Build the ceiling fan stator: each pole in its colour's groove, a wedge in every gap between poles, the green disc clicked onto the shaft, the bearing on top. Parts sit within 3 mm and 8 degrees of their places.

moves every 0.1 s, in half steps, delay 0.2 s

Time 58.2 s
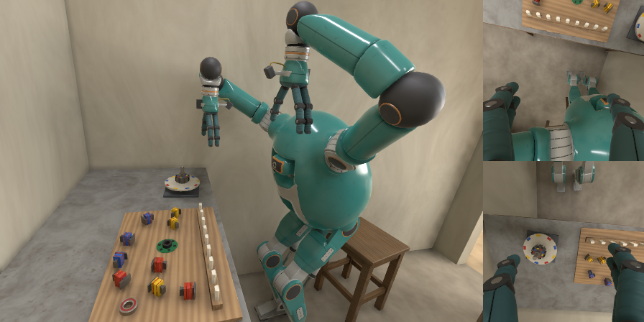C520 R474556462499600500536500407126t500425646i512574647m488574647e470510535 L533526404500600501463499593126t500575645i512426647m488426647e574504354

hold
B500501501
B501505503
B503510506
B504515510
B505520513
B506525516
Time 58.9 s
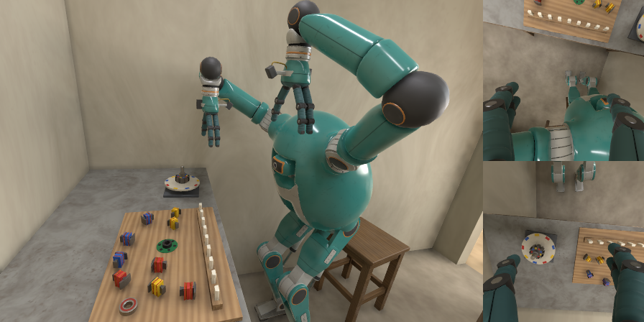C520 R474555459499600500537500407126t500425646i512574647m488574647e469510532 L534526402500600501463500593126t500575645i512426647m488426647e575504352

B507528518
B507531520
B508533522
B508535523
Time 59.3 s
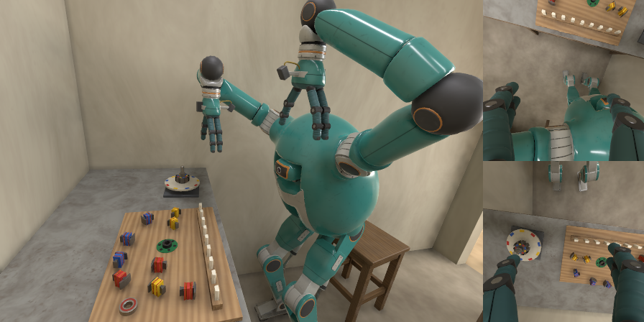C520 R477555444499600500541500409126t500425646i512574647m488574647e469510516 L539526389500600501458500591126t500575645i512426647m488426647e583504341

B509536524
B509537524
B509537524
B508536523
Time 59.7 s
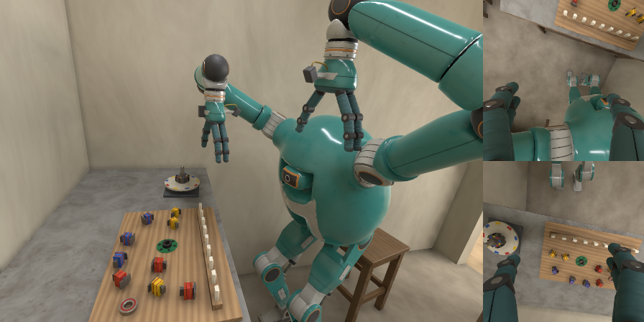C520 R483556421499600500548500412126t500425646i512574647m488574647e469510493 L549526371500600501452499588126t500575645i512426647m488426647e595504326

B508534522
B507532521
B507529519
B506525517
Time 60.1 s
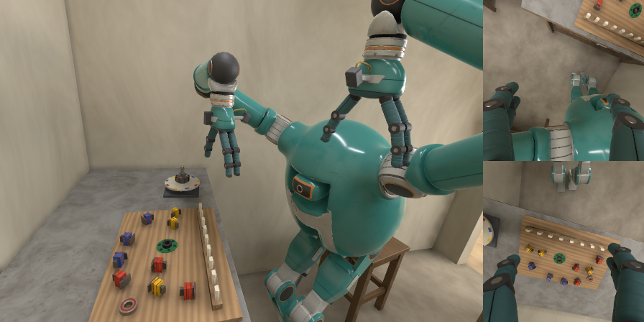C520 R490556398499600500554500416126t500425646i512574647m488574647e471510469 L559526353500600501446499584126t500575645i512426647m488426647e609504311

B505522514
B504517511
B503512508
B502507505
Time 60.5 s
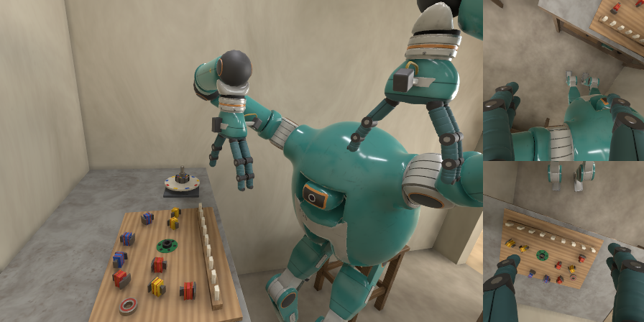C520 R496556382499600500558500419126t500425646i512574647m488574647e474510451 L568526340500600501442499581126t500575645i512426647m488426647e619505301

hold
hold
R489500506t500501500i500499500m500499500
R477504513500502500500t500510500i500490500m500490500
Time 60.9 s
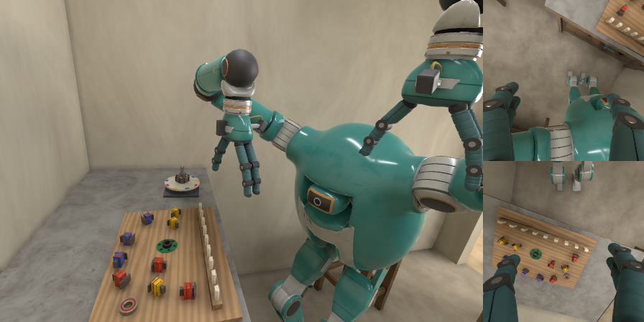C520 R499556377499600500559500420126t500425646i512574647m488574647e475510446 L571526336500600501440499580126t500575645i512426647m488426647e623505298

R449516526500504500500t500512500i500488500m500488500
R419534540500506500500t500511500i500489500m500489500
R398556552500508500500t500508499i500490499m500490499
R387574558500508500500t500506500i500489500m500489500e482540576
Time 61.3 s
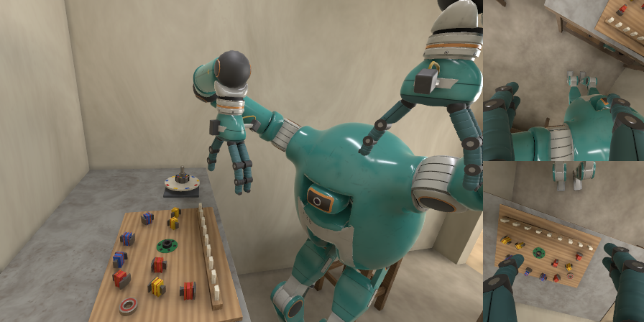C520 R493557380499600500558500419115t500433646i512565647m488565647e473512450 L571526336500600501440499580126t500575645i512426647m488426647e623504299

R384582557500508500500t500506500i500489500m500489500
R386582556500508500500t500506500i500488500m500488500
R384586560500508500500t500507500i500489500m500489500
R386584559500508500500t500508500i500489500m500489500
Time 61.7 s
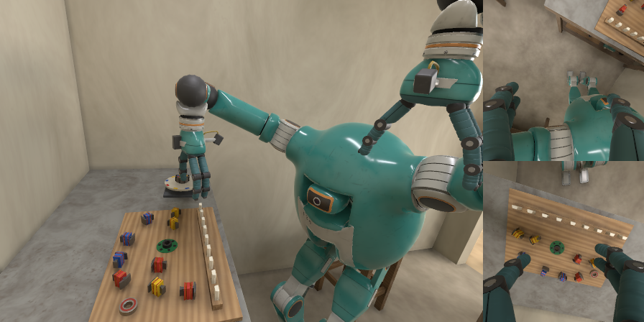C520 R469572392500600500553500415093t500442646i512553647m488553647e469521466 L571526336500600501440499580126t500575645i512426647m488426647e623504299

R386584556500508500500t500508500i500488500m500488500e497534531
R392580554500506503500t500509500i500488500m500488500e497526518
R414564544500506503500t500509500i500488500m500488500
R441542529t500509500i500488500m500488500
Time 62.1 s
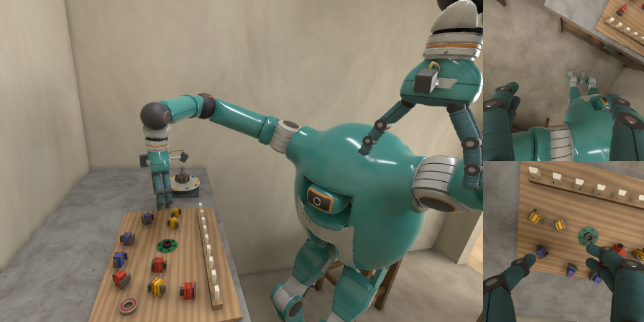C520 R445590405501600500548499412072t500451646i512540647m488540647e468531475 L571526336500600501440499580126t500575645i512426647m488426647e623505299

R469522515t500510500i500495500m500495500
R490506503t500512500i500494500m500494500
Rt500512500
Rt500502500i500498500m500498500
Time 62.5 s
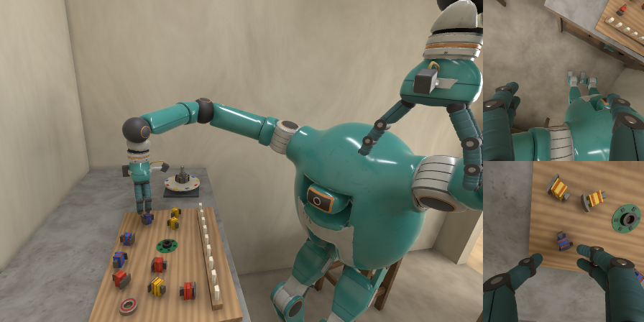C520 R431600412500600500546500411048t500461646i512527647m488527647e467535476 L571526336500600501440499580126t500575645i512426647m488426647e623504299

Rt500509498i500491498m500491498
Rt500505500i500499500m500499500
Rt500510497i500494498m500494498
Rt500517495i500490497m500490497
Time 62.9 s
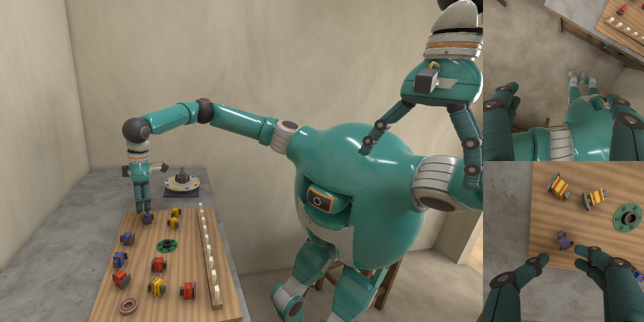C520 R430600412500600500546500411036t500470646i512523647m488523647e467535476 L571526336500600501440499580126t500575645i512426647m488426647e623504299

Rt500500501i500503500m500503500
R502500499
Rt500491503i500508502m500508502
hold
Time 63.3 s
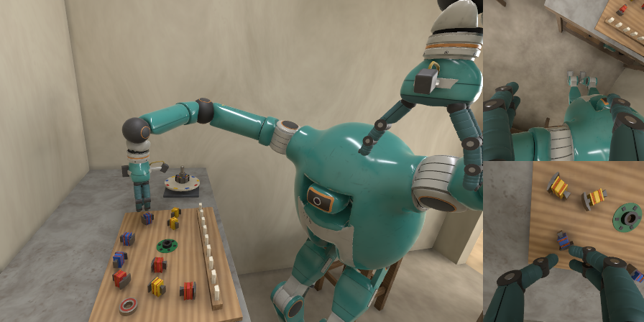C520 R430600412500600500546500411014t500485643i512515644m488515644e467535476 L571526336500600501440499580126t500575645i512426647m488426647e623504299

hold
hold
R500506500500502500500
R502514499
R503528500500502500500
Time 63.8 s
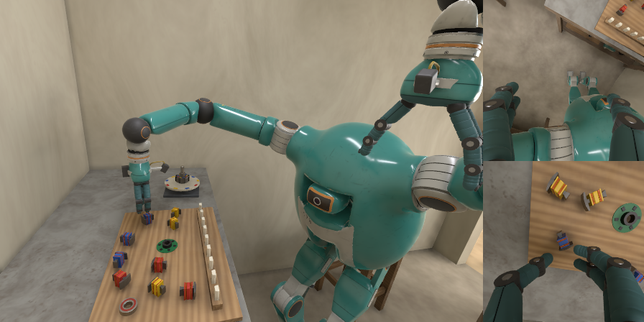C520 R431600412500600500546500411030t500476646i512523646m488523646e467535476 L571526336500600501440499580126t500575645i512426647m488426647e623504299

R503538500500502500500
R503532500
R502520499
R500508500
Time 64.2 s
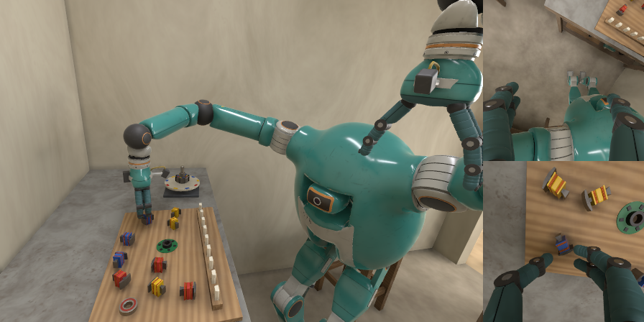C520 R431606412500600500544500410030t500476646i512523646m488523646e467537476 L571526336500600501440499580126t500575645i512426647m488426647e623504299

hold
R500500500
hold
Rt500509500i500490500
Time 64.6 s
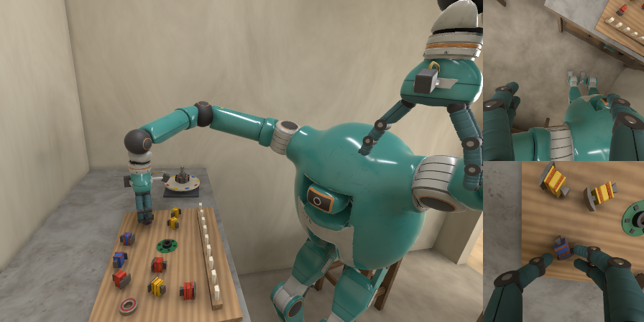C520 R431608412500600500544500410030t500476646i512523646m488523646e467538476 L571526336500600501440499580126t500575645i512426647m488426647e623504299

Rt500510500i500488500
Rt500509500
hold
Rt500504499i500495499
Rt500505499i500493499
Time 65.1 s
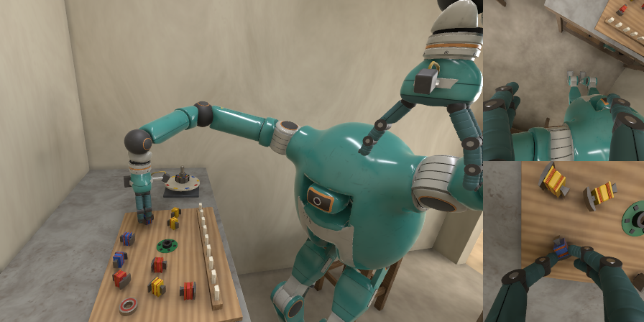C520 R431608412500600500544500410018t500484646i512514647m488523646e467538476 L571526336500600501440499580126t500575645i512426647m488426647e623504299

Rt500507498i500491498
Rt500508497i500489497
Rt500509497i500487496
Rt500510496i500486494
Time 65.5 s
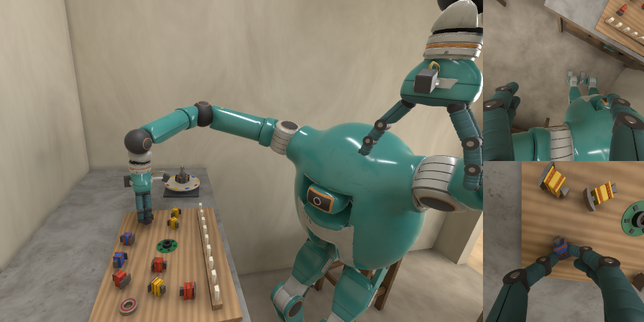C520 R431608412500600500544500410016t500485646i512513648m488523646e467538476 L571526336500600501440499580126t500575645i512426647m488426647e623504299

hold
hold
hold
R500492500
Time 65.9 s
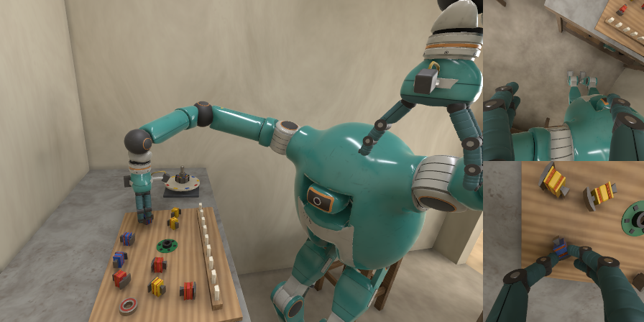C520 R431608412500600500544500410016t500485646i512513648m488523646e467538476 L571526336500600501440499580126t500575645i512426647m488426647e623504299

R500476503
R500448513500504500500
R501426530500512500500
R500428564500524500500
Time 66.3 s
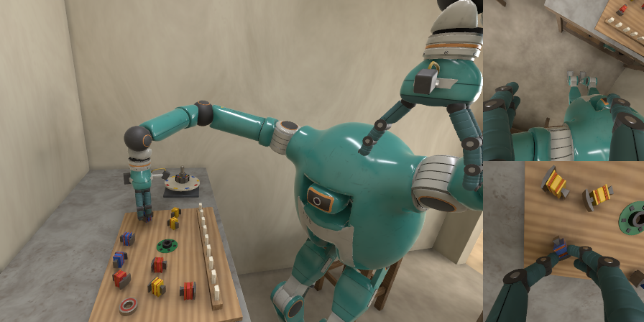C520 R431605412500600500544500410016t500485646i512513648m488523646e467537476 L571526336500600501440499580126t500575645i512426647m488426647e623504299

R501448597502534499500
R504472620502542499500
R505490627500546500500
R503500631500548500500
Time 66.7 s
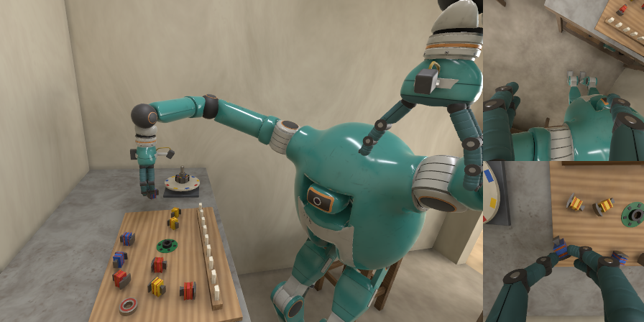C520 R432592428500600500525500403016t500485646i512513648m488523646e471532488 L571526336500600501440499580126t500575645i512426647m488426647e623504299

R502500630500548497500
R504500628500548497500
R504500626502546499500
R504500613502540499500
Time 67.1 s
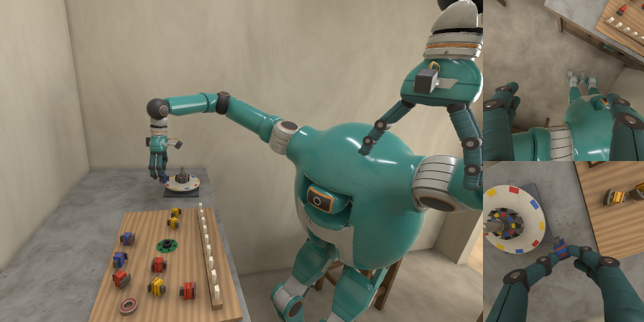C520 R433591456500600500489500401016t500485646i512513648m488523646e483530508 L571526336500600501440499580126t500575645i512426647m488426647e623504299

R503500593500532500500e544498539
R501500558501520502500e527504524
R499500524501510502500
hold
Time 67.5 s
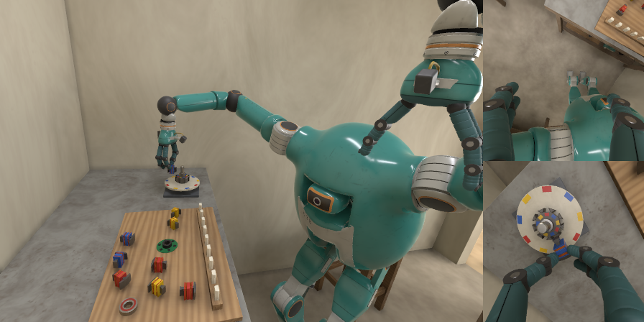C520 R434591479500600500462500407016t500485646i512513648m488523646e495528519 L571526336500600501440499580126t500575645i512426647m488426647e623504298

R500500500502500499500
hold
hold
R498500501497502500500
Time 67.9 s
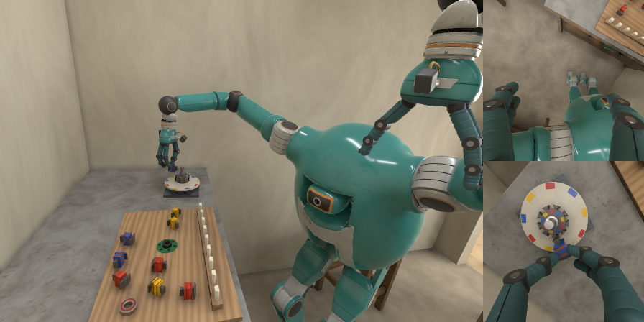C520 R434591481500600500460500408016t500485646i512513648m488523646e496529520 L571526336500600501440499580126t500575645i512426647m488426647e623505299

R498500501494504499500
R498502501493504498500
R497506500494504499500
R499514498
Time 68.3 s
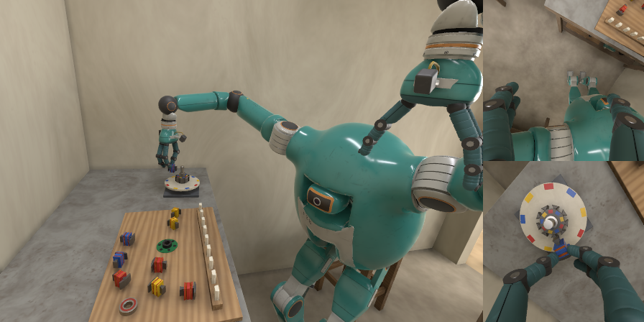C520 R433591481501600498458498409016t500485646i512513648m488523646e496529520 L571526336500600501440499580126t500575645i512426647m488426647e623505299

R500522500497500500500
R500528500
R500530500500500500500
R502528499
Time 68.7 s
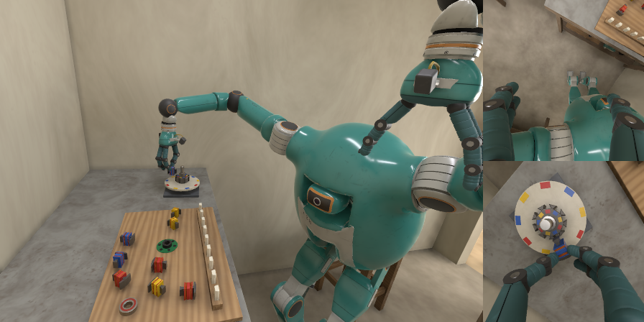C520 R433595481501600495457496410016t500485646i512513648m488523646e497529521 L571526336500600501440499580126t500575645i512426647m488426647e623505299

R502524499500498500500
R500514500500496500500
R500506500
hold
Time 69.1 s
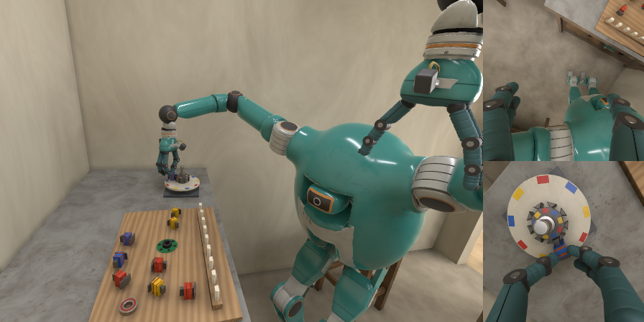C520 R433601480501600495458496409016t500485646i512513648m488523646e496529520 L571526336500600501440499580126t500575645i512426647m488426647e623505299

hold
hold
Rt500501500i500499500
R500496500t500499500i500499500
R500482500t500498500i500501500m500502500
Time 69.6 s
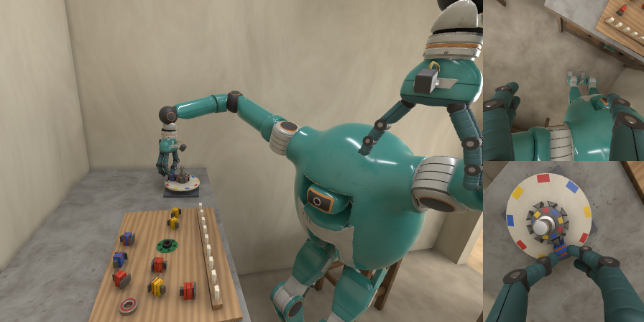C520 R433601480501600495459496409016t500485646i512513648m488523646e496529520 L571526336500600501440499580126t500575645i512426647m488426647e623505299

R502468499t500498499i500502499m500503500
R506458485500508500500t500497499i500504499m500505500
R512460464502518499500t500492500i500510499m500506500
R523472430503534497500t500493500m500503500
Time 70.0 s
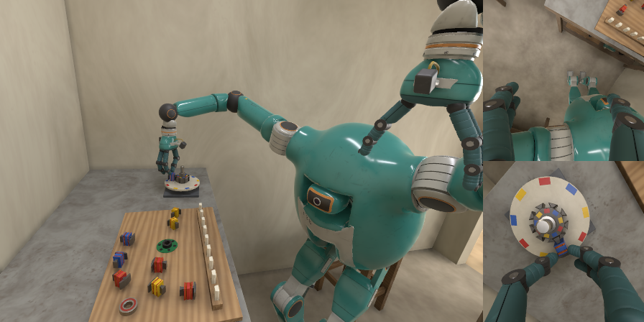C520 R433597480501600495459496409019t500483646i512514648m488524646e496529520 L571526336500600501440499580126t500575645i512426647m488426647e623505299

R535488400503550497500i500506500m500499500
R542498384504560499500i500502500m500496500
R544500377504564499500m500494500
R544504377503564497500m500496500
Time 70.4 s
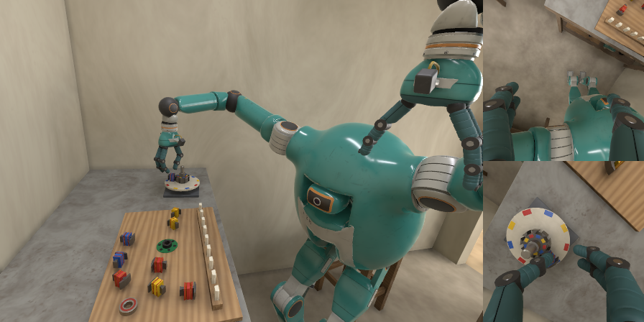C520 R438591466501600496438498421033t500476646i512523647m488528646e493528518 L571526336500600501440499580126t500575645i512426647m488426647e623504299

R544510380502564499500e446502433
R541528385502562499500
R535540397503554500500
R524540431502538499500
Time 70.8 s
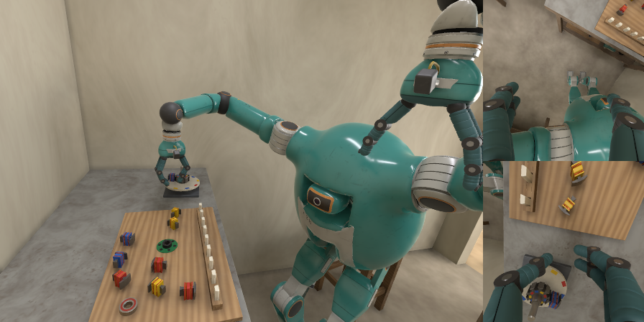C520 R448593440500600499409500458031t500476646i512523647m488523646e482530506 L571526336500600501440499580126t500575645i512426647m488426647e623505299

R512526464500522500500
R506512488
R503504497
hold
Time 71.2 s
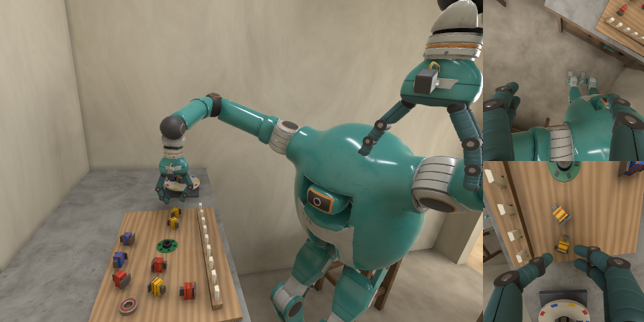C520 R453600424500600501401500486031t500476646i512523647m488523646e474531494 L571526336500600501440499580126t500575645i512426647m488426647e623505299

hold
hold
hold
R500506500
R499514498
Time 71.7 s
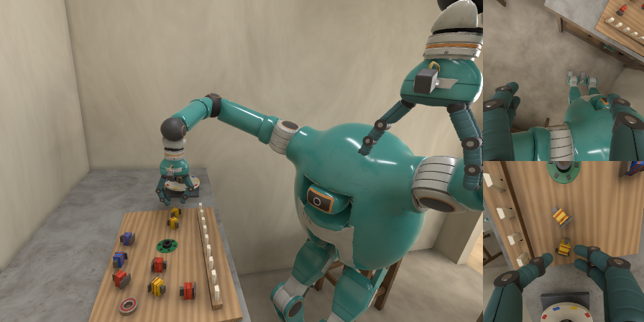C520 R453600424500600500401500487031t500476646i512523647m488523646e474531494 L571526336500600501440499580126t500575645i512426647m488426647e623505299

R499528498
R500538500
R502532499
R500520500
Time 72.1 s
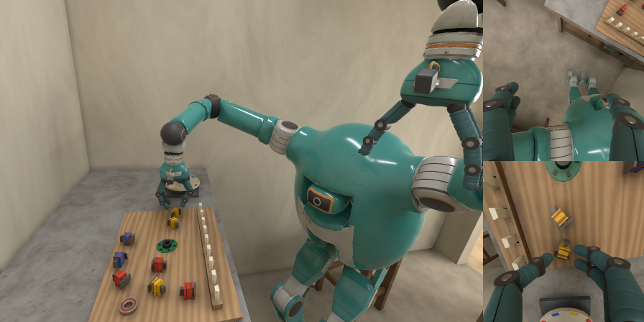C520 R453605423500600500401500487031t500476646i512523647m488523646e474532493 L571526336500600501440499580126t500575645i512426647m488426647e623505299

hold
R500502500
hold
hold
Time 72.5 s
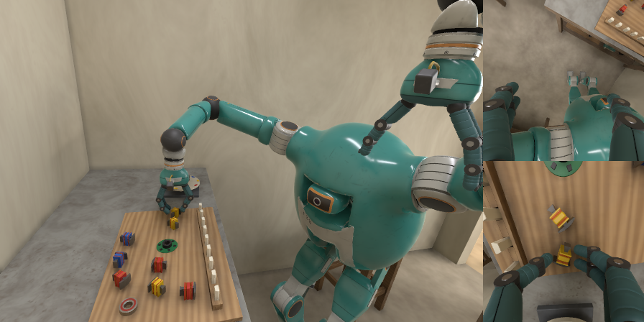C520 R453608423500600500401500487031t500476646i512523647m488523646e473534493 L571526336500600501440499580126t500575645i512426647m488426647e623505299

Rt500510500m500488500
hold
Rt500509500
hold
Rt500504499m500495499
Rt500506499m500492499
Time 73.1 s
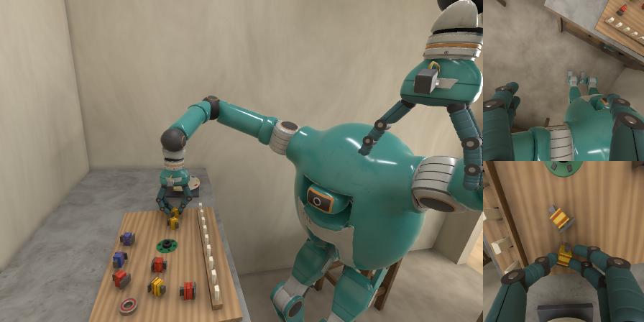C520 R453608423500600500401500487018t500484646i512523647m488514647e473534493 L571526336500600501440499580126t500575645i512426647m488426647e623505299

Rt500507498m500490498
Rt500508498m500488497
Rt500509496m500487495
Rt500510496m500485494
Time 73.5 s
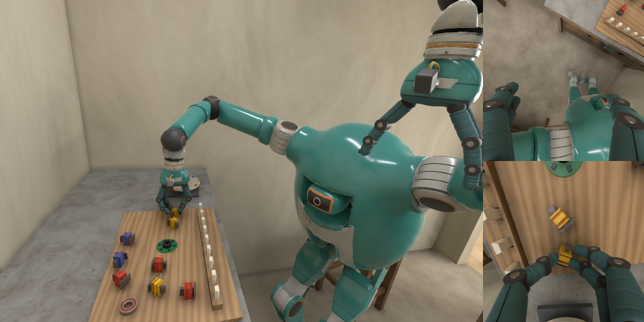C520 R453608423500600500401500487016t500485646i512523647m488513648e473534493 L571526336500600501440499580126t500575645i512426647m488426647e623505299

hold
hold
R500492500
R500478503
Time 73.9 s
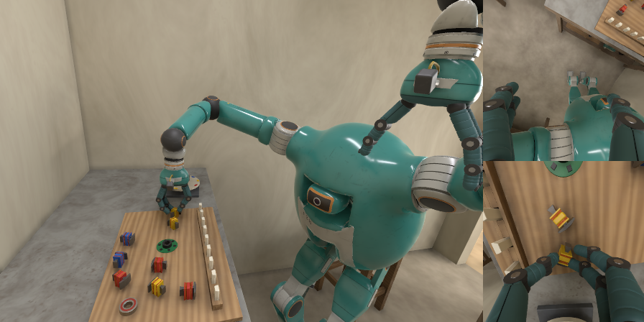C520 R453608423500600500401500487016t500485646i512523647m488513648e473534493 L571526336500600501440499580126t500575645i512426647m488426647e623505299

R500448513498506501500
R501420530498514501500
R503412564500530500500
R504420597500546497500
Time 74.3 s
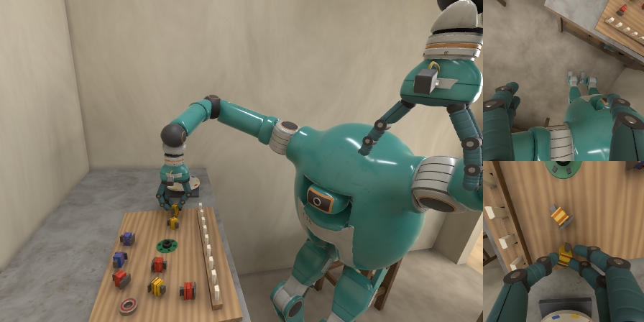C520 R453603424500600500401500488016t500485646i512523647m488513648e474532495 L571526336500600501440499580126t500575645i512426647m488426647e623505299

R504448620500558497500
R506476629500562500500
R508494630502564499500
R506500629502562499500e589502572
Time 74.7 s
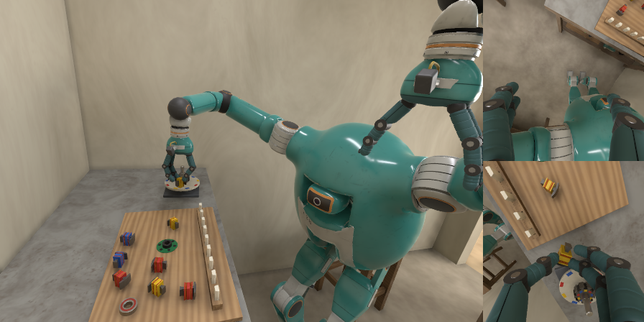C520 R454587443500600499402500520016t500485646i512523647m488513648e486528511 L571526336500600501440499580126t500575645i512426647m488426647e623505299

R504504623502558499500e585506560
R504508607500552500500e572508545
R502520576502538499500
R501532543502520499500
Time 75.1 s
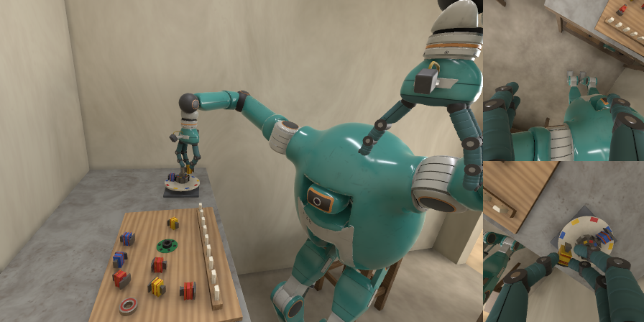C520 R456586471500600499421501562016t500485646i512523647m488513648e506528527 L571526336500600501440499580126t500575645i512426647m488426647e623505299

R501528517503508500500
R500516503501502502500
hold
R500502500
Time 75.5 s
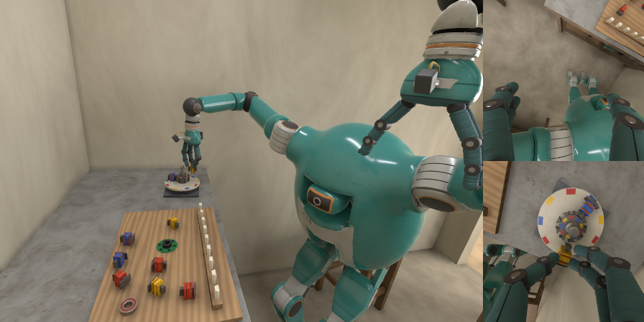C520 R456592483500600500435501576016t500485646i512523647m488513648e513529531 L571526336500600501440499580126t500575645i512426647m488426647e623504299

hold
hold
R502500499501498502500
R502502499504496502500
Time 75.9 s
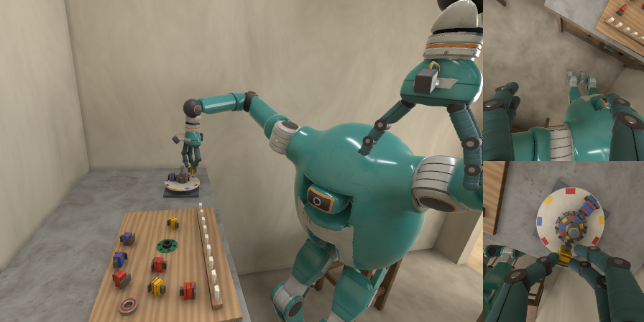C520 R456593483500600500435500576016t500485646i512523647m488513648e513529531 L571526336500600501440499580126t500575645i512426647m488426647e623504299

R503510497504496502500
R503520497503496500500
R502526499503498500500
R499530498
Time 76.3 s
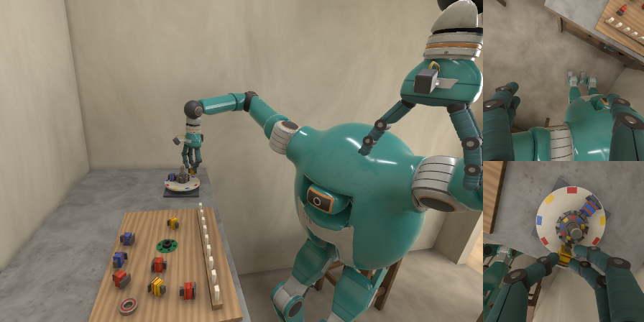C520 R457594482499600502433498574016t500485646i512523647m488513648e513529530 L571526336500600501440499580126t500575645i512426647m488426647e623504299

R499524498
R500516500500502500500
R500508500
R500502500500502500500
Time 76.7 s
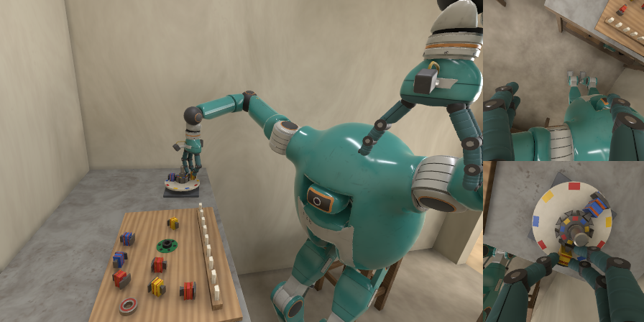C520 R457600482499600503433497574016t500485646i512523647m488513648e511528530 L571526336500600501440499580126t500575645i512426647m488426647e623504299

Rt500501499m500497497
Rm500496496
Rt500502498m500495495
Rt500504497m500492494
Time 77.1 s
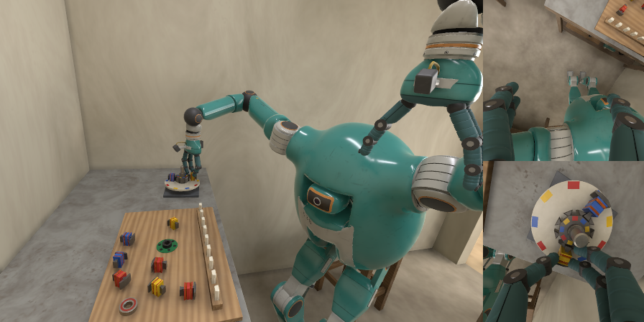C520 R457600482499600503433497575017t500485646i512523647m488514647e511528530 L571526336500600501440499580126t500575645i512426647m488426647e623504299

R500502500t500504498m500493497
R500500500t500501500m500498500
R500496500t500499501i500501500m500501502
R500482500t500498501i500503500m500503501
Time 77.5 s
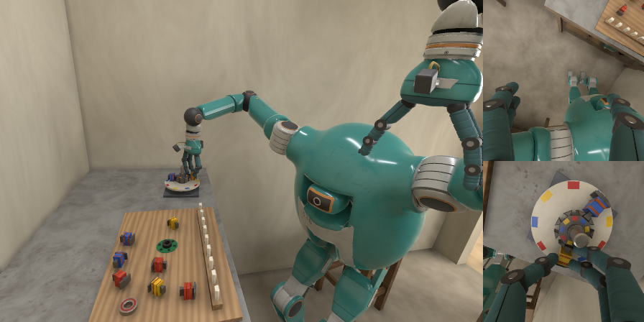C520 R457600482499600503434497575017t500484645i512523647m488513645e511528530 L571526336500600501440499580126t500575645i512426647m488426647e623504299

R499462496500498500500t500496500i500504500m500503500
R498440478500488500500t500493500i500506500m500507500e490506498
R498432456499476498500t500493500i500502500m500507500e473508489
R497442423499460498500i500499500
